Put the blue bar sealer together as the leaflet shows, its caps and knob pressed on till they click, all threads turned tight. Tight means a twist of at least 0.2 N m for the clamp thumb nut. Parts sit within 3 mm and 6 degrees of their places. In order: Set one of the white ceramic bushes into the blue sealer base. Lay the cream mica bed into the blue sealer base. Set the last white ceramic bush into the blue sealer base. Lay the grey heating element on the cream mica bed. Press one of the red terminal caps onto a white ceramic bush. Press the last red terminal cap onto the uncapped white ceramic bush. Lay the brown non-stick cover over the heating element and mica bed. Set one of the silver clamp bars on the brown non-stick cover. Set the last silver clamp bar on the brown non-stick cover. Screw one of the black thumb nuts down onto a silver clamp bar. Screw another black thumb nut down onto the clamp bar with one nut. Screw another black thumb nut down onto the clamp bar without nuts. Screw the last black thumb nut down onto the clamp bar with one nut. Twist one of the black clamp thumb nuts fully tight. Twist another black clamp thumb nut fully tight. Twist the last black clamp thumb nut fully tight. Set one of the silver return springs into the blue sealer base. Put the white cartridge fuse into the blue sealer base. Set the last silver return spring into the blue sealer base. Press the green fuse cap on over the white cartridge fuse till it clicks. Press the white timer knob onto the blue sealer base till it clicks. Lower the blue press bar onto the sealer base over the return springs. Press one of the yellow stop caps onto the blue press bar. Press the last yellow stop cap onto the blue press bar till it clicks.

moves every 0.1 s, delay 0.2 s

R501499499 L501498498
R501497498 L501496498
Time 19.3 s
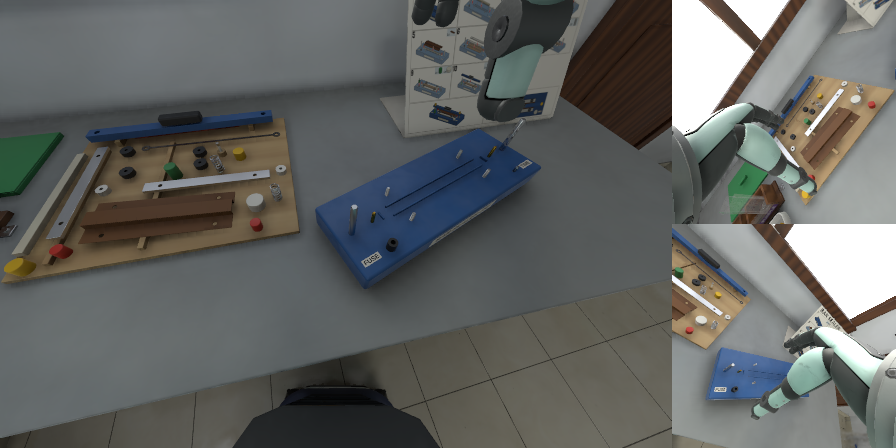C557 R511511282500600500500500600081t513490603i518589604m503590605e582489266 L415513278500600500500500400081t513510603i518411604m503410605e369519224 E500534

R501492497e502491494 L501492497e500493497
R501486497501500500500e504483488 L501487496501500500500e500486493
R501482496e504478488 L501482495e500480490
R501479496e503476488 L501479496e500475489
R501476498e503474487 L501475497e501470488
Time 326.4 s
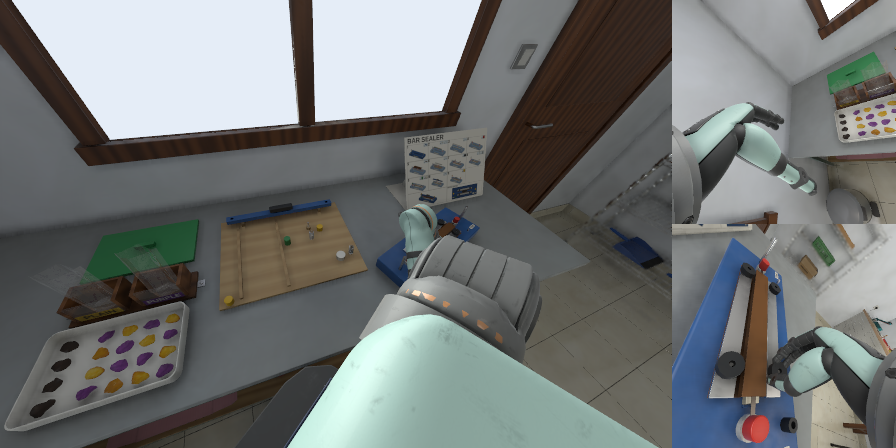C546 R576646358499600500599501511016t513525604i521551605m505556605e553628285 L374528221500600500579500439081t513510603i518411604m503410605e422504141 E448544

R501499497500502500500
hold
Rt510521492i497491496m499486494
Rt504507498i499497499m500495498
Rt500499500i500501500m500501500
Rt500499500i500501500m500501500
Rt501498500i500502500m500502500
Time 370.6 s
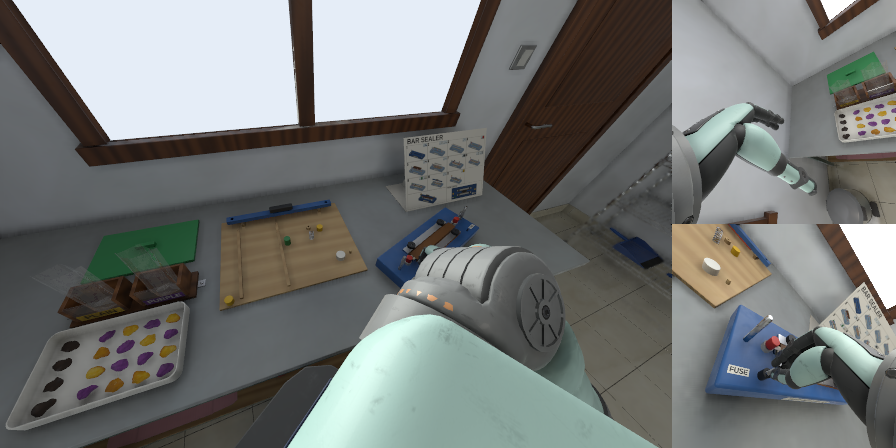C546 R569642344500600507479494598000t513534604i520546605m506543605e584603247 L374528221500600500579500439081t513510603i518411604m503410605e422504142 E448544

hold
R500500500
hold
hold
Rt501502500
Rt500501500i500499500
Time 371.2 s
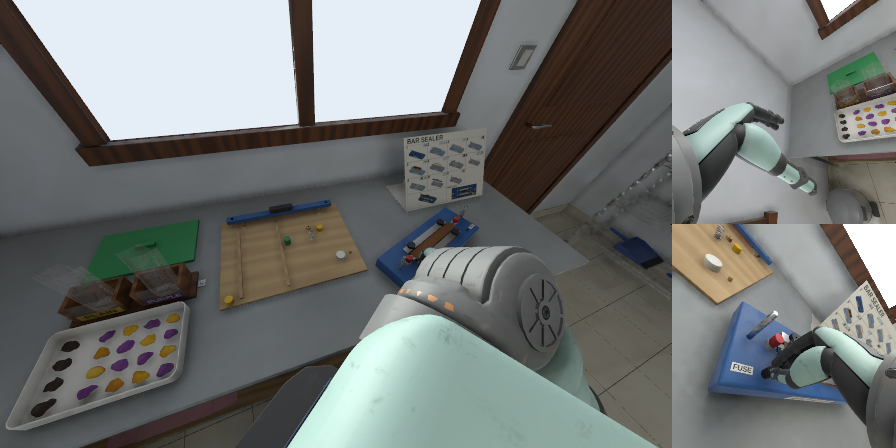C546 R569644344500600507479494597000t513534604i520546605m506543605e583603247 L374528221500600500579500439081t513510603i518411604m503410605e422504142 E448544

Rt500499500i500501500m500501500
Rt500499500i500502500m500502500
Rt500498500i500502500m500503500
Rt500497500i500503500m500503500
Rt500494500i500506500m500508500
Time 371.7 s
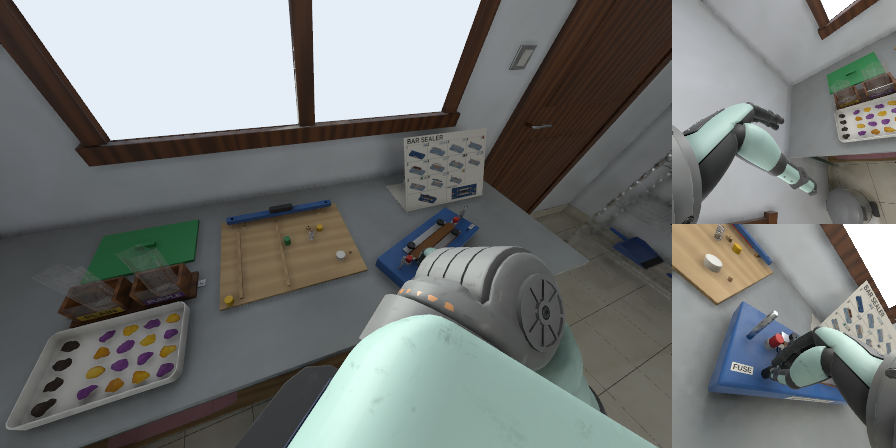C546 R569644344500600507479494597001t513532604i520548605m506544605e583603247 L374528221500600500579500439081t513510603i518411604m503410605e422504142 E448544

Rt500488500i500513500m500516500
Ri500513499m500518499
Ri500507500m500510500
Ri500501500m500502500
hold
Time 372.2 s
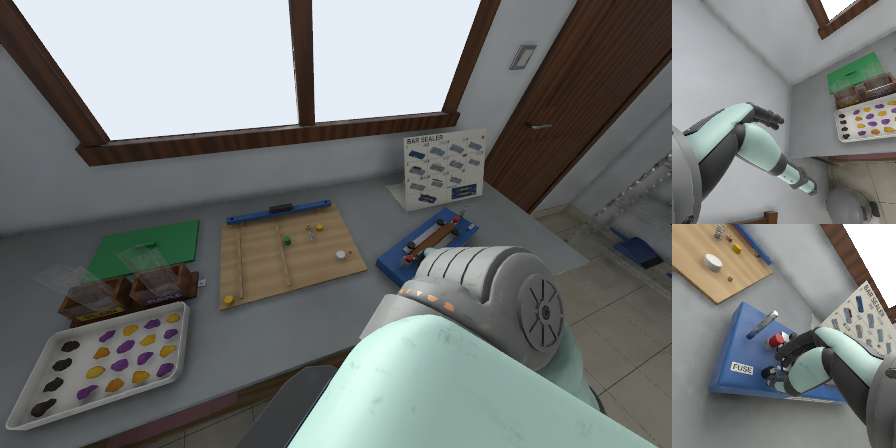C546 R569644344500600507479494597026t513522604i520560605m506560605e583603247 L374528221500600500579500439081t513510603i518411604m503410605e422504142 E448544

Rt500499500
R500498501
R500497501
R500493500
R499486500
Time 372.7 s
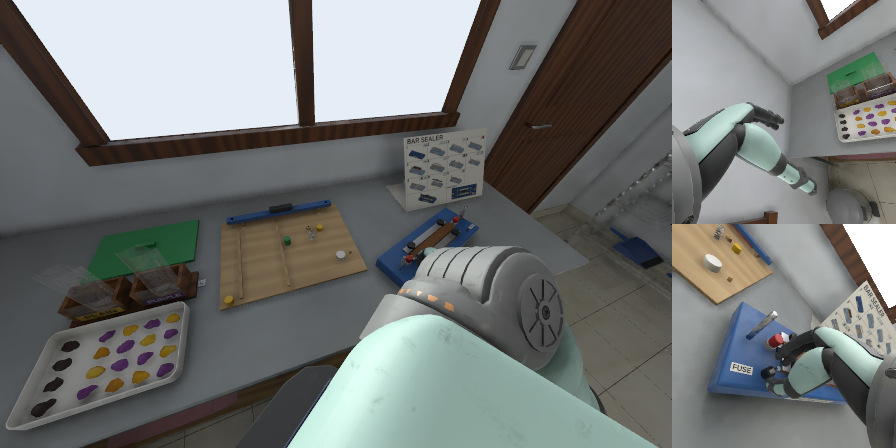C546 R569643344500600507479494597028t513519604i520560605m506560605e583603247 L374528221500600500579500439081t513510603i518411604m503410605e422504142 E448544

R495475503500498500500
R489467506500496500500e517489513
R476472512499492500500e517495525
R463482519499488500500e515501537
R457494522499485501500e508506543
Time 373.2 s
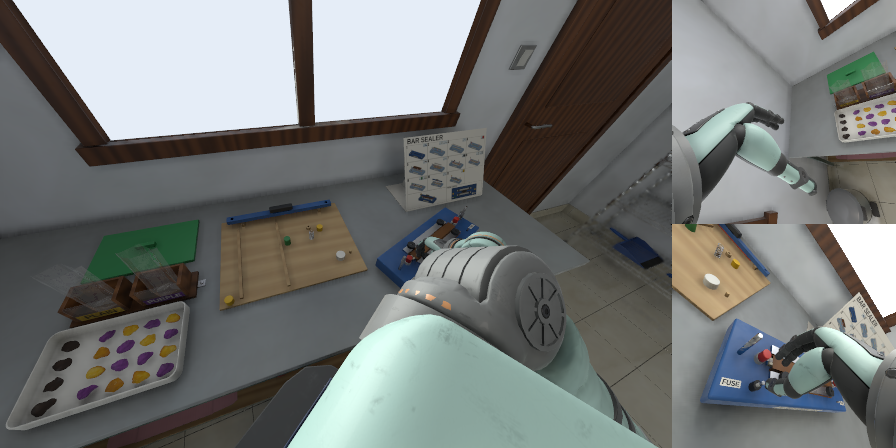C546 R565632346500600506474494596028t513519604i520560605m506560605e588600250 L374528221500600500579500439081t513510603i518411604m503410605e422504142 E448544

R455502523499484501500e502510545
R454505523499484500500e497512547
R454505523499484500500e493511548
R455504522499485500500e490509548
R455504522500485500500e486508547
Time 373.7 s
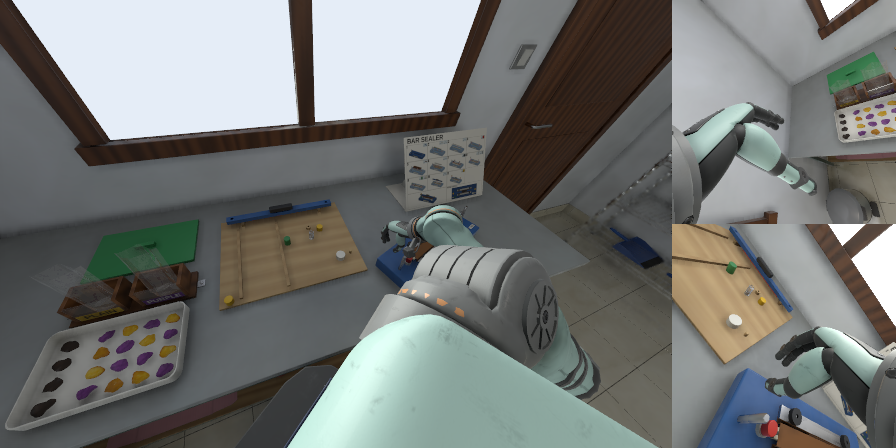C546 R540631357499600504448496585028t513519604i520560605m506560605e591603273 L374528221500600500579500439081t513510603i518411604m503410605e422504142 E448544

R454504522500484500500e483507546
R455504522499484500500e479505546
R455505522499485500500e475504544
R455505522500485500500e472503542
R454504522500484500500e469502540
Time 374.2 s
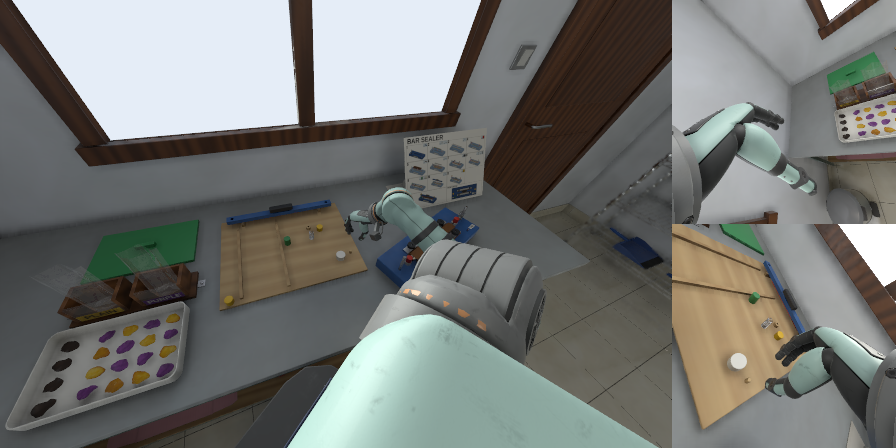C546 R515635370499600501425498566028t513519604i520560605m506560605e583607300 L374528221500600500579500439081t513510603i518411604m503410605e422504142 E448544

R454504521500484500500e465501538
R455504521500485500500e461500535
R457505521499485500500e459499531
R464509516500488500500
R475513511500492501500
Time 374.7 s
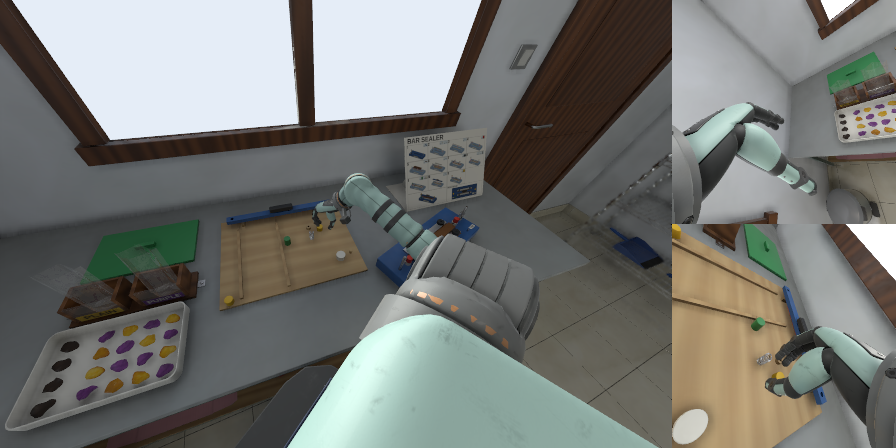C546 R490638382500600500409500541028t513519604i520560605m506560605e564608322 L374528221500600500579500439081t513510603i518411604m503410605e422504141 E448544

R487512505500495501500
R497508500
R501504499
R501502499
hold
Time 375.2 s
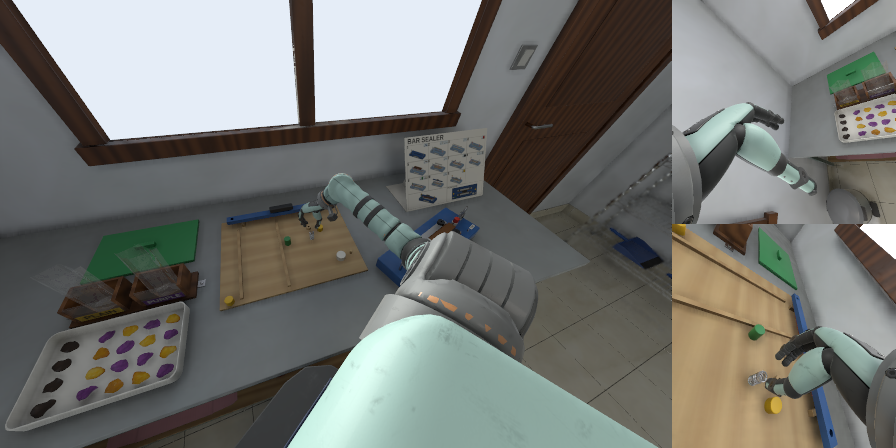C546 R480644386500600499405500530028t513519604i520560605m506560605e552608329 L374528221500600500579500439081t513510603i518411604m503410605e422504141 E448544

hold
hold
hold
hold
hold
R502498499
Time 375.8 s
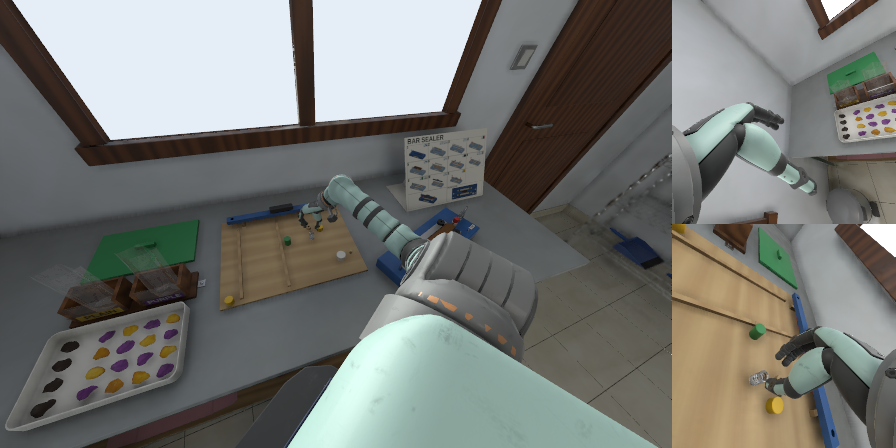C546 R480645386500600500405500530028t513519604i520560605m506560605e552609328 L374528221500600500579500439081t513510603i518411604m503410605e422504141 E448544

R502498498
hold
hold
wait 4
R500504500
R500511500
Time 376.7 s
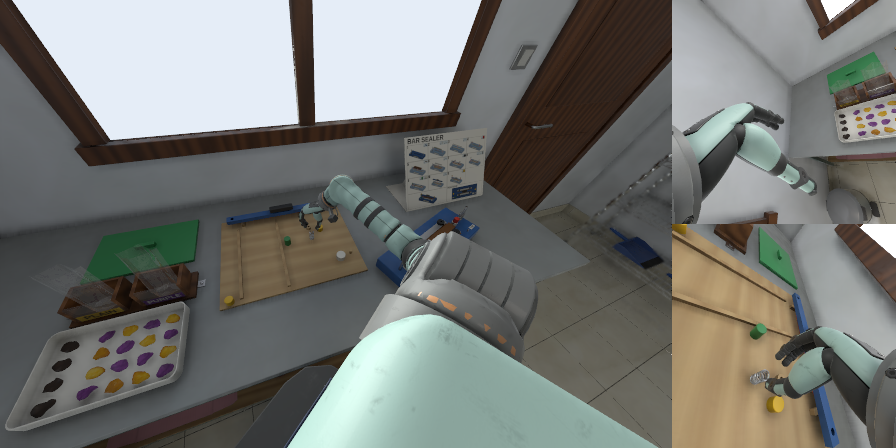C546 R481645386500600500405500530028t513519604i520560605m506560605e552609328 L374528221500600500579500439081t513510603i518411604m503410605e422504141 E448544

R500517499
R500520499501501500500
R500517500
R500510499
R500503499
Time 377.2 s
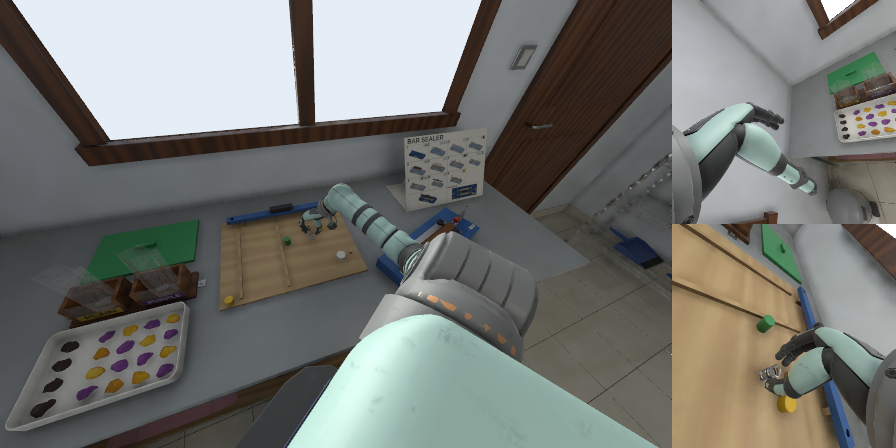C546 R481653386500600500405500531028t513519604i520560605m506560605e550611326 L374528221500600500579500439081t513510603i518411604m503410605e422504141 E448544

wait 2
Rt500502500i500498500m500498500
Rt500504500i500495500m500496500
Rt500504500
Rt500504500i500495500m500496500
Rt500504500i500495500m500496500
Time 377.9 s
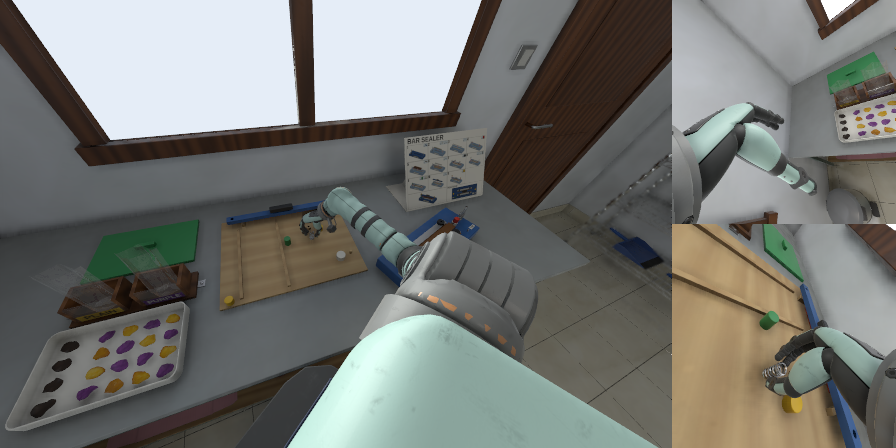C546 R480655386500600500405500531023t513522604i520557605m506557605e550612325 L374528221500600500579500439081t513510603i518411604m503410605e422504141 E448544

R501499499i500495500m500496500
Rt500504500i500495500m500496500
Rt500504500i500495500m500496500
Rt500499500i499500500m500496500
Ri500501500m500495500
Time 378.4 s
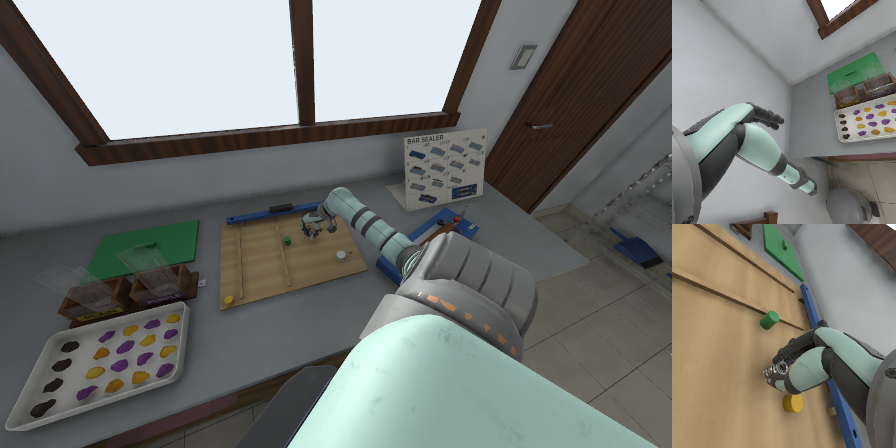C546 R480655386500600500405500531013t513526605i520551606m506552605e550612325 L374528221500600500579500439081t513510603i518411604m503410605e422504141 E448544

Rt501504499i499497499m499500500
Rt501509498i500495499m500500499
R501497499t500508498i500496499
R501492499t500506499
R502485499i499496499m500498499
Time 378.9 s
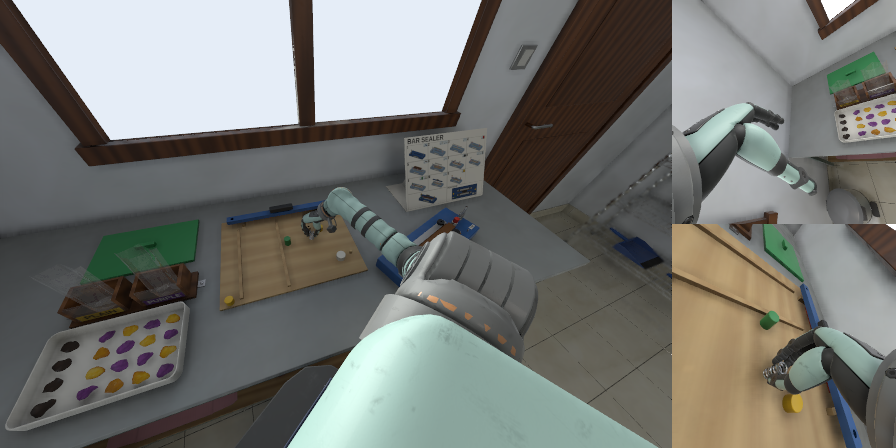C546 R480655386500600500405500531011t513526604i520550606m505550605e550612325 L374528221500600500579500439081t513510603i518411604m503410605e422504141 E448544

R510476494500503500500t501505499
R521471489500506500500e525496493
R533474482500510500500e534498483
R542480477500513500500t502507498e541497475
R546482475499514500500i499495498m499497499e542495471
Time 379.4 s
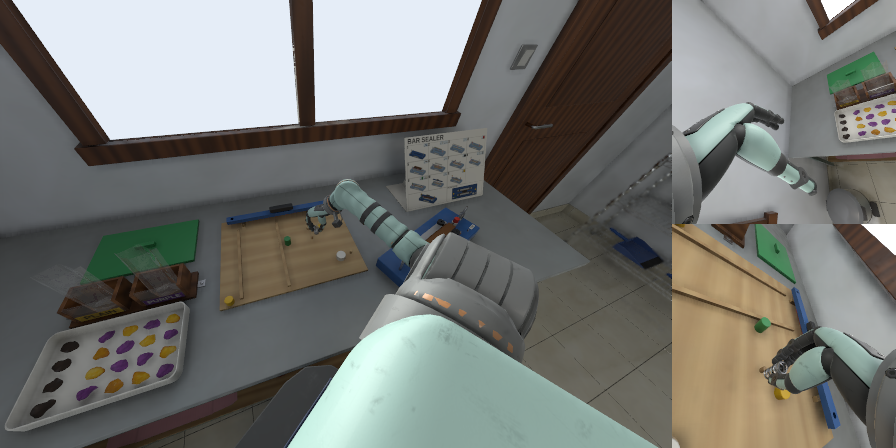C546 R487644383500600501407500537011t512527605i520550606m506551605e557610324 L374528221500600500579500439081t513510603i518411604m503410605e422504141 E448544

R546482475499514500500e540493468
R546483476500514500500e537491466
R546483476500514500500e535490463
R546483475499514500500e532488462
R546483475499514500500e529487460
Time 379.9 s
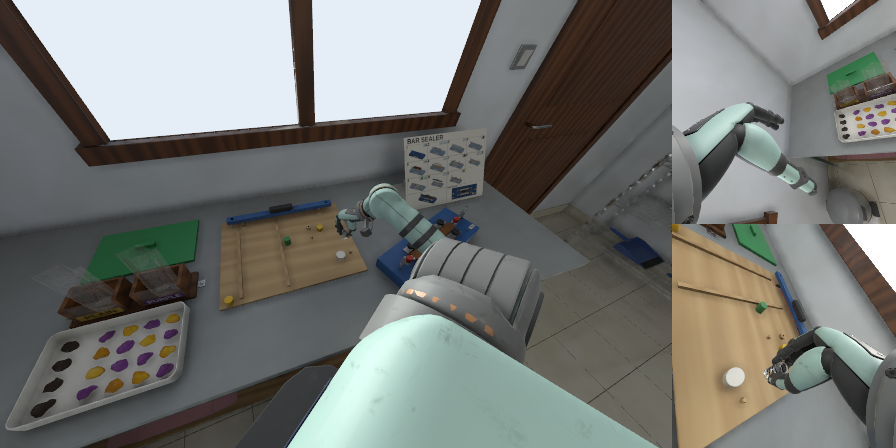C546 R512635370500600501420499560011t512527604i520549605m505550605e579607308 L374528221500600500579500439081t513510603i518411604m503410605e422504142 E448544

R546483475499514500500e525486457
R547483476500514499500e522484456
R547483476500514499500e518483454
R545484476499514500500e514483454
R540490479499513500500e508486458
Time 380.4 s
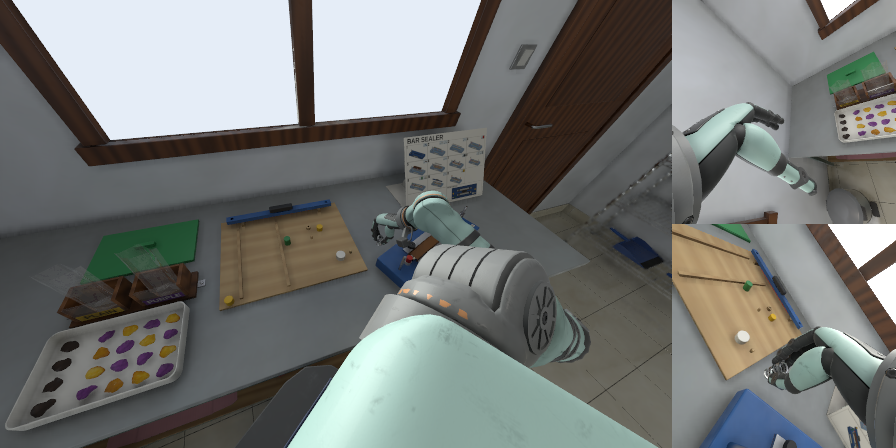C546 R537626357500600501439499579010t512527604i520549605m505550605e594600285 L374528221500600500579500439081t513510603i518411604m503410605e422504142 E448544

R532498483500510499500e502491464
R518504491500506499500e497499478
R506508497
R500507500
hold
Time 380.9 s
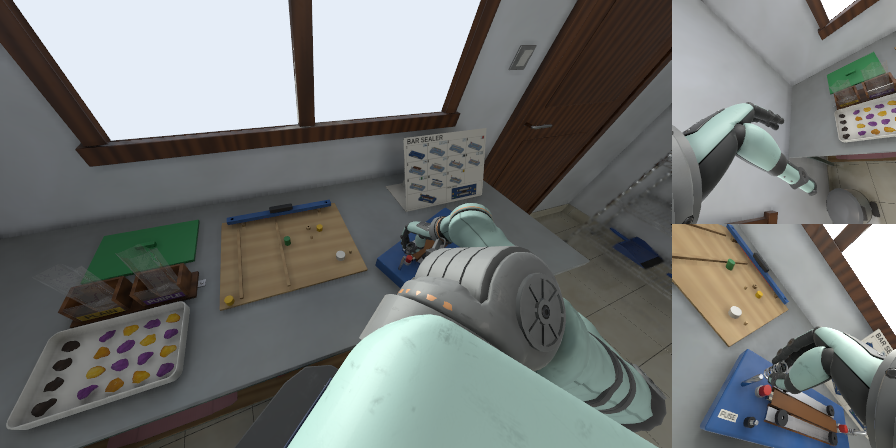C546 R553624348500600501454499589010t512527604i520549605m505550605e597594265 L374528221500600500579500439081t513510603i518411604m503410605e422504142 E448544

R500500501
hold
hold
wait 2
R499499501
R498499501
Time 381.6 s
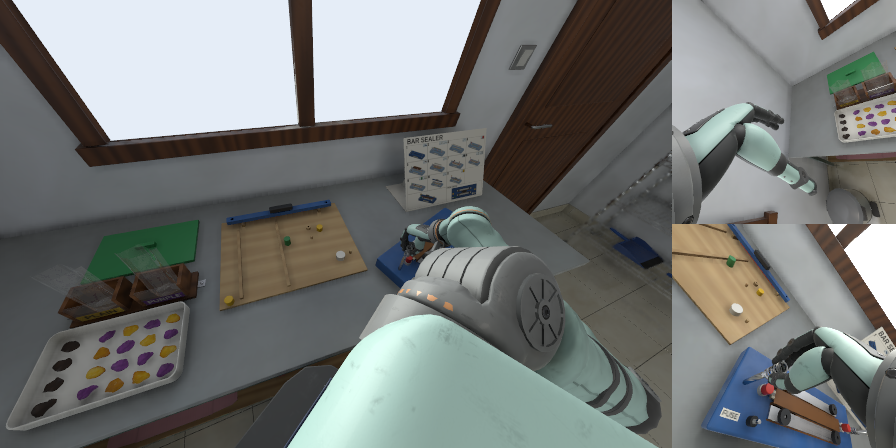C546 R553626348500600500454500589010t512527604i520549605m505550605e596596264 L374528221500600500579500439081t513510603i518411604m503410605e422504142 E448544

hold
hold
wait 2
Rt501507498m501499499
hold
hold
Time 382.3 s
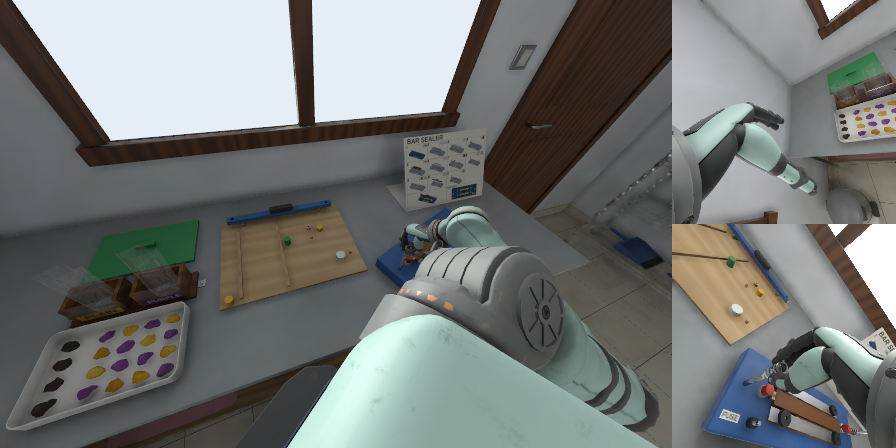C546 R553626349500600500454500589010t512527604i520549605m505550605e596596264 L374528221500600500579500439081t513510603i518411604m503410605e422504142 E448544

hold
hold
hold
R500500500499500501500
R500500501498500502500
R501500501498500502500
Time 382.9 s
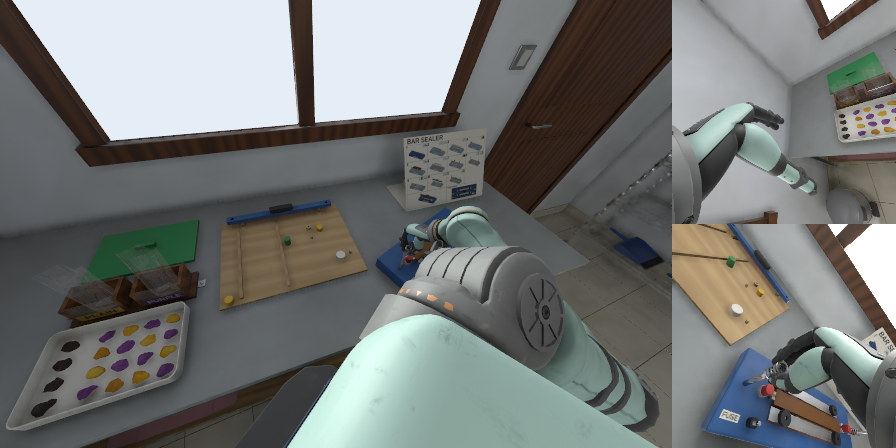C546 R553626349500600500454500589011t512527604i520550605m506551604e596596264 L374528221500600500579500439081t513510603i518411604m503410605e422504142 E448544

R501501500498500502500
R500503500498500501500
R500505500498500501500
R500508500
R500511500
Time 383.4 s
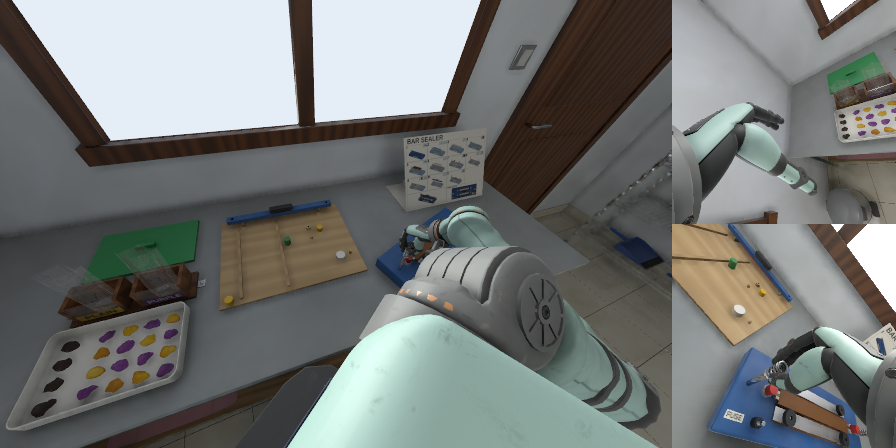C546 R553628348497600496454502589011t512527604i520550605m506551604e597595265 L374528221500600500579500439081t513510603i518411604m503410605e422504142 E448544

R500516500
R499521500e487516495
R500525500
R500525500
R499518500
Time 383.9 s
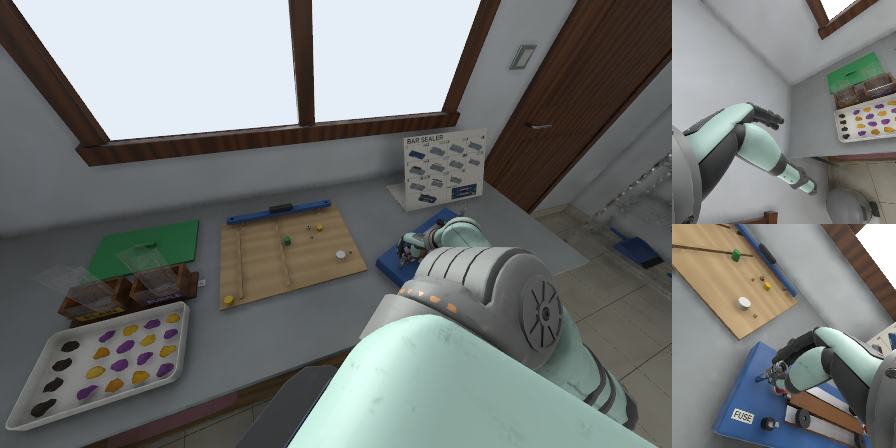C546 R553637349496600496454502589011t512527604i520550605m506551604e593600263 L374528221500600500579500439081t513510603i518411604m503410605e422504142 E448544

R499512500
R500505500
hold
hold
hold
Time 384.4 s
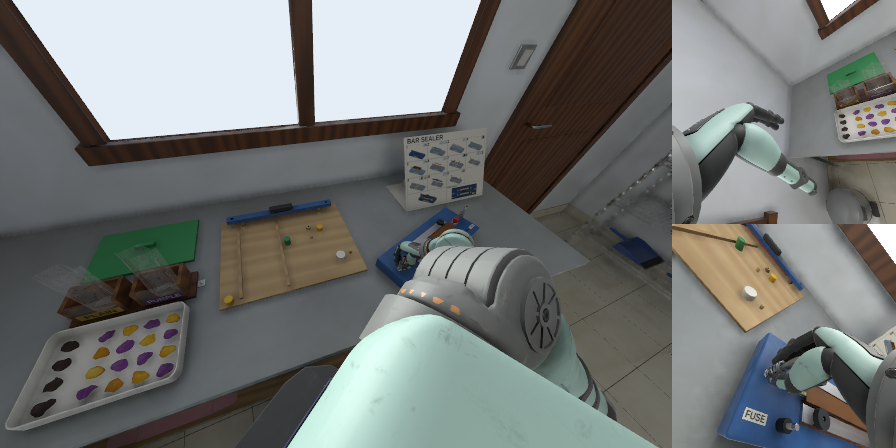C546 R553645349496600496454502589011t512527604i520550605m506551604e588604261 L374528221500600500579500439081t513510603i518411604m503410605e422504142 E448544

Rt503507498i498494498m500498500
hold
R500499500
hold
hold
hold
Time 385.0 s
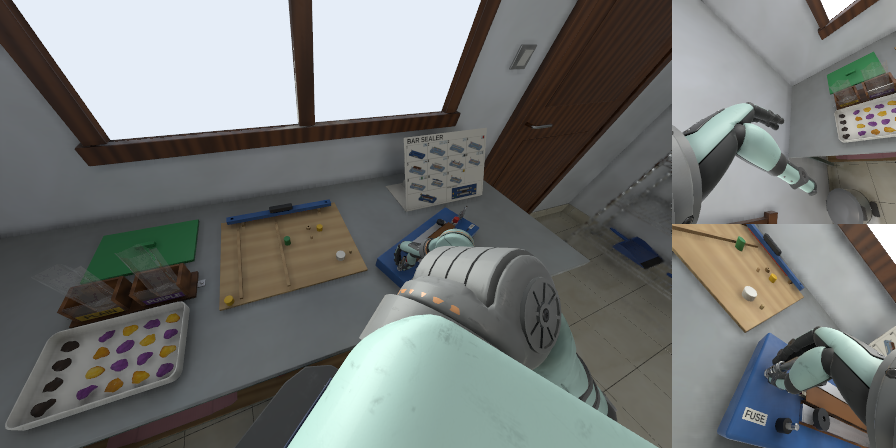C546 R553645349496600496454502589011t513527604i520550605m506551605e588604261 L374528221500600500579500439081t513510603i518411604m503410605e422504142 E448544

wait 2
Rt501503499i500497499m500499500
R500498500t499500500i500499500m500499500
Rt500499500i500501500m500501500
Rt500498500i500502500m500502500
Rt501498500i500503500m500503500
Rt501497500i500503500m500503500
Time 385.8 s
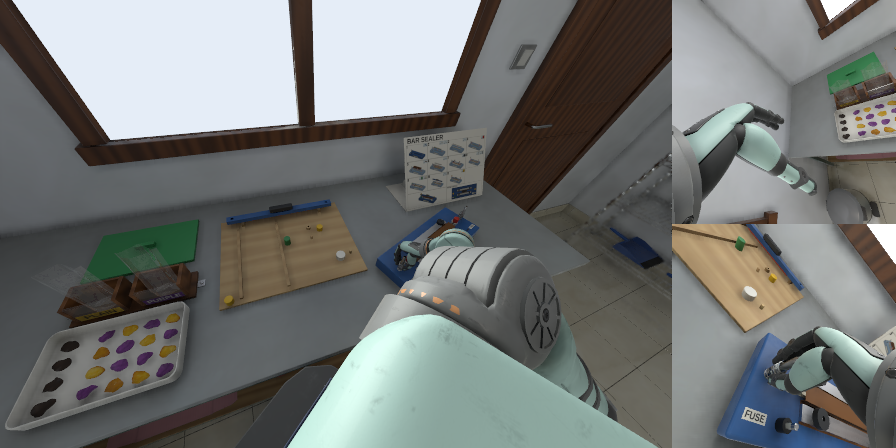C546 R553645349496600496454502589013t512526604i520550606m506551605e589604261 L374528221500600500579500439081t513510603i518411604m503410605e422504142 E448544

Rt500492500i500510500m500508500
Ri500510500m500509500
Rt500494500
hold
hold
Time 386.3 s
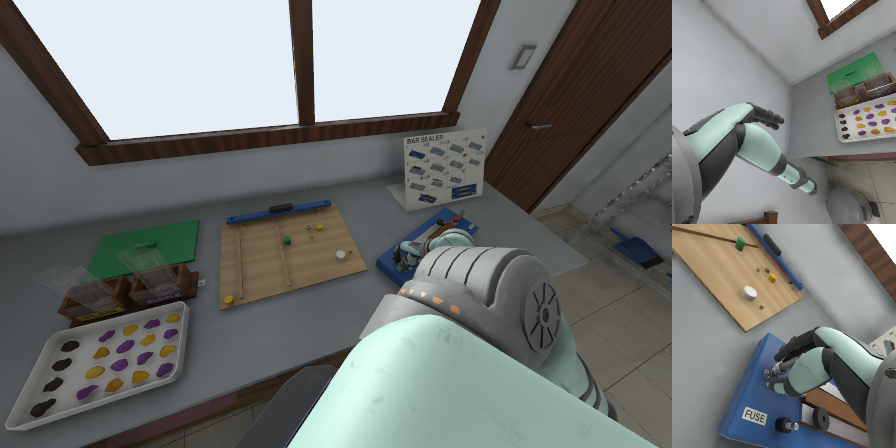C546 R553645349496600496454502589027t513519605i520559606m506559605e589604262 L374528221500600500579500439081t513510603i518411604m503410605e422504142 E448544

hold
Rm499500500
hold
R500495500
R500489500
R498479501
R494467502500499500500e513488510
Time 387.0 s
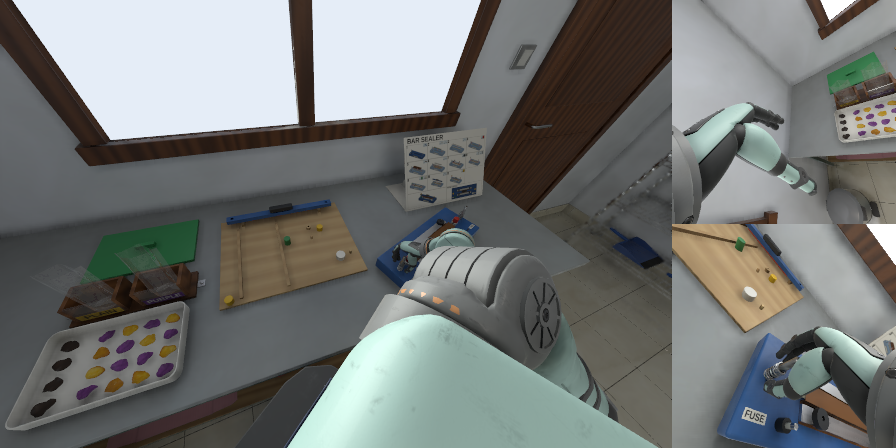C546 R553644348496600496454502589034t513516604i520563606m505562605e589604262 L374528221500600500579500439081t513510603i518411604m503410605e422504142 E448544

R484464506e512490520
R470469511501498500500e509495532
R459480514e501503541
R453494516500498499500e491512544
R451502517500497499500e482517544
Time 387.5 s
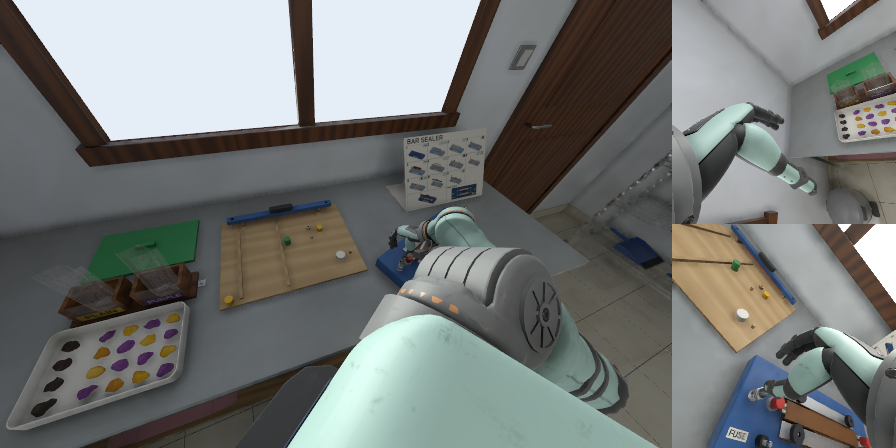C546 R545629351497600496453502588034t513516604i520563606m505562605e594599271 L374528221500600500579500439081t513510603i518411604m503410605e422504142 E448544

R451506517501497500500e477518541
R451507516501497500500e473518539
R451507515501497500500e469517537
R451507516501497500500e466516535
R451507516501497500500
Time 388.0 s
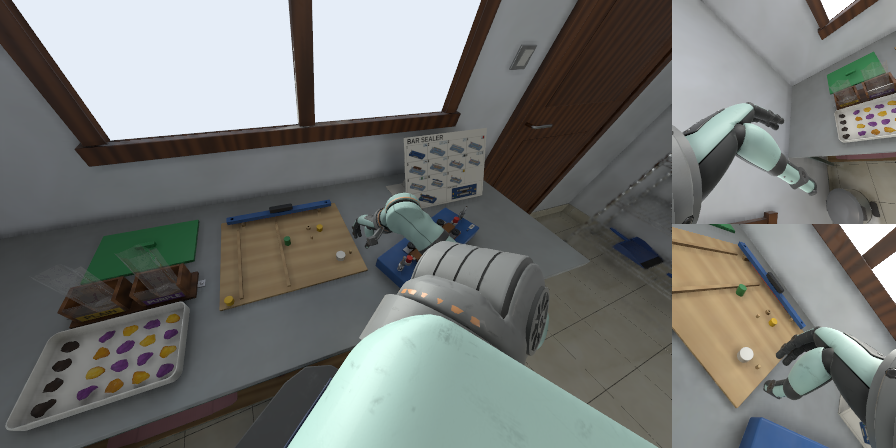C546 R519630360498600497449502586034t513516604i520563606m505562605e584608295 L374528221500600500579500439081t513510603i518411604m503410605e422504142 E448544

R451506516
R451506516501498501500
R451507515501497500500
R452507515501497500500
R452507515501497501500
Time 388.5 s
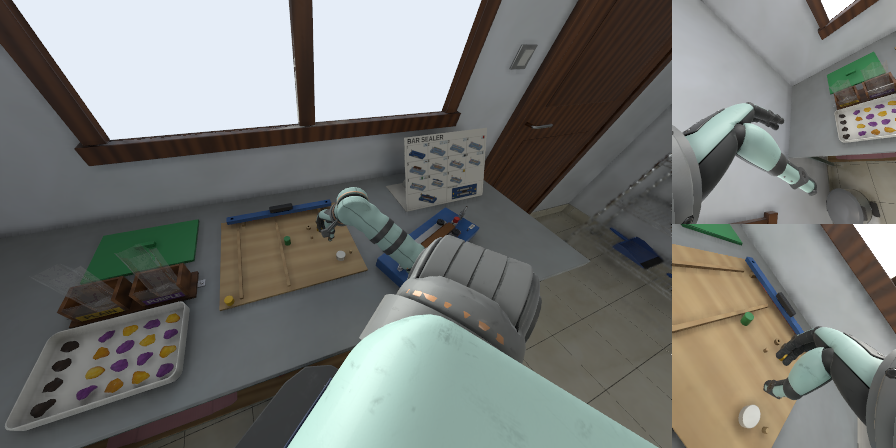C546 R491635369499600498445501583034t513516604i520563606m505562605e564614313 L374528221500600500579500439081t513510603i518411604m503410605e422504142 E448544

R452507515501497501500
R457509514501497500500
R465514511
R478514506501499501500
R492512502
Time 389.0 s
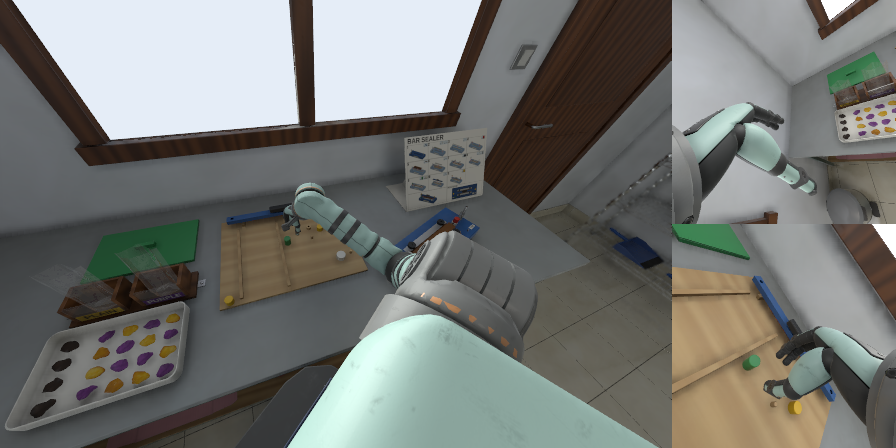C546 R465640378501600499440501580034t513516604i520563606m505562605e541615324 L374528221500600500579500439081t513510603i518411604m503410605e422504142 E448544

R500508499
R502504499
hold
hold
hold
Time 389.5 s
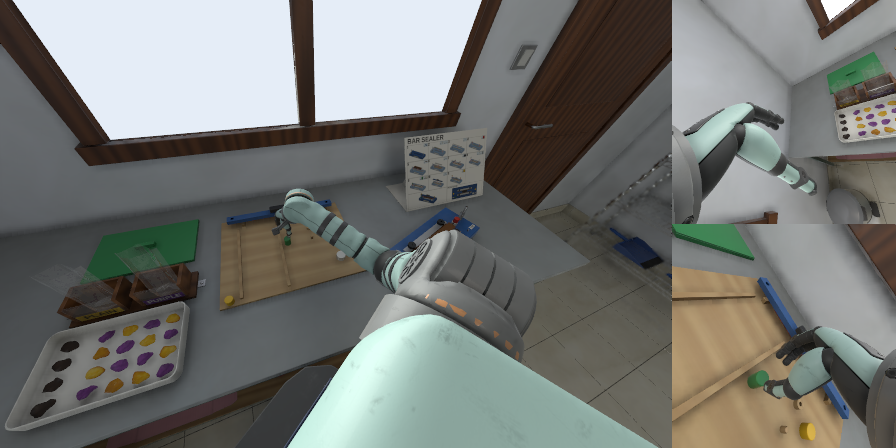C546 R459645380500600500439500580034t513516604i520563606m505562605e536615324 L374528221500600500579500439081t513510603i518411604m503410605e422504141 E448544

hold
hold
R502498498
hold
hold
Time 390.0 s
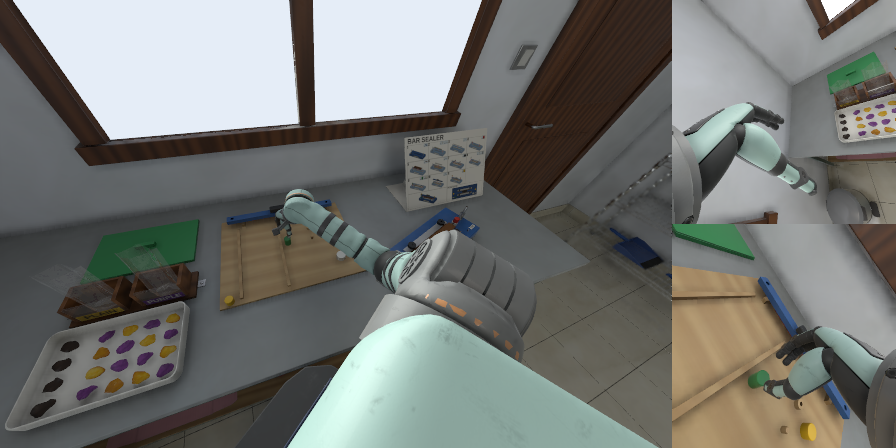C546 R459646379500600500439500580034t513516604i520563606m505562605e536615324 L374528221500600500579500439081t513510603i518411604m503410605e422504141 E448544

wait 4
R502504499
R502511499
R501517499
R501521500
R501517500
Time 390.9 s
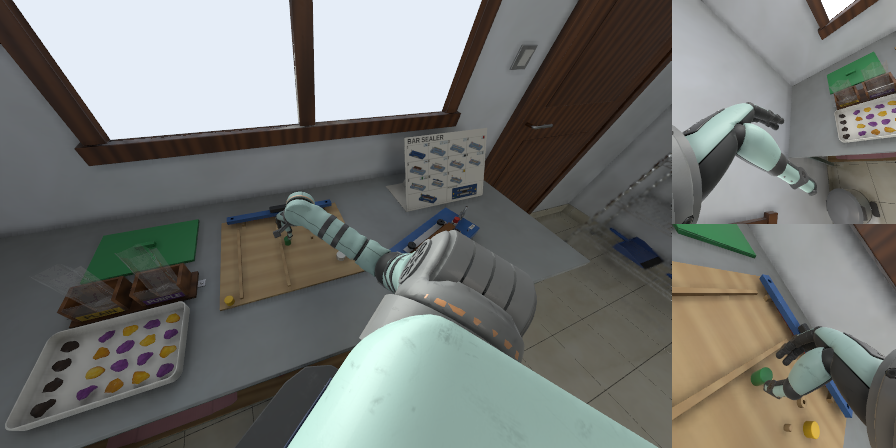C546 R460648379500600500439500580034t513516604i520563606m505562605e537616323 L374528221500600500579500439081t513510603i518411604m503410605e422504141 E448544

R501510499
hold
R501500499
hold
hold
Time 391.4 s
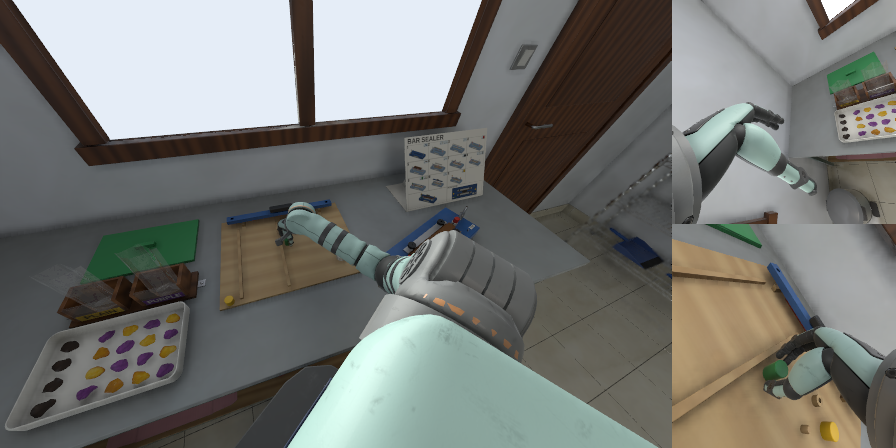C546 R460656379500600500439500580034t513516604i520563606m505562605e537617322 L374528221500600500579500439081t513510603i518411604m503410605e422504141 E448544

Rt500503500i500496500m500497500
Rt500505500i500494500m500495500
Rt500505500i500494500
Rt500505500i500494500m500495500
Rt500504500i500494500m500495500
Rt500504500i500494500m500495500
